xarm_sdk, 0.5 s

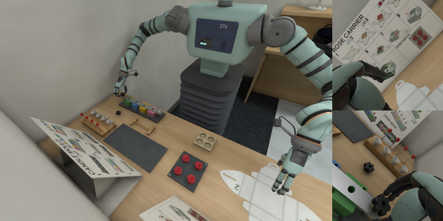R 303 -485 876, 0 0 -100, 100 -9 0, 45, tips 13 10 104, 17 68 105, 4 68 105. L 449 400 982, 0 0 -100, -100 0 0, 81, tips 13 10 103, 18 -89 104, 3 -89 105. Base. Camera 813 236 1467, -60 -43 -67, -56 83 -3
right.set_servo_cartesian([303.2, -485.3, 876.0, 180.0, -0.1, 85.0])
right.set_gripper_position(471)
right.move_thumb(13.0, 10.5, 104.3)
right.move_index(17.4, 68.0, 105.0)
right.move_middle(3.6, 67.5, 104.6)
left.set_servo_cartesian([449.3, 399.8, 982.0, 179.9, 0.0, -90.0])
left.set_gripper_position(850)
left.move_thumb(12.7, 10.3, 103.3)
left.move_index(17.8, -89.0, 104.3)
left.move_middle(3.4, -89.5, 105.3)
base.move(0.0, 0.0, 0.0)

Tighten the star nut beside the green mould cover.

right.set_servo_cartesian([340.0, -472.3, 879.8, 179.9, -0.1, 85.0])
right.set_gripper_position(462)
right.move_thumb(13.1, 10.9, 104.3)
right.move_index(17.5, 68.5, 105.0)
right.move_middle(3.7, 67.6, 104.6)
left.set_servo_cartesian([448.9, 399.8, 982.2, 179.9, -0.1, -90.0])
